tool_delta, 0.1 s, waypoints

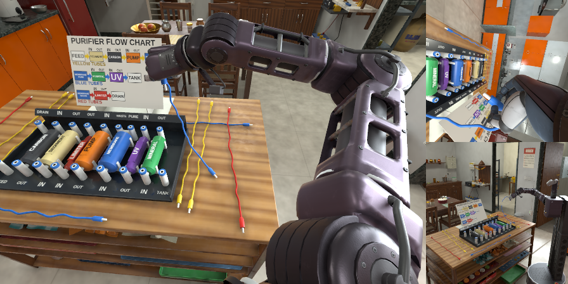R -125 235 450, -28 61 74, -94 -3 -33, 3, tips 15 27 90, 16 48 91, 6 38 53, -9 36 47, -18 35 43. Base. Head -41 46. Camera 615, 0 72 70, 100 0 0

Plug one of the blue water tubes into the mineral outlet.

R512489483498501499497t503519490i504481486m500500500r501499500l501499501 B523501500 E502500
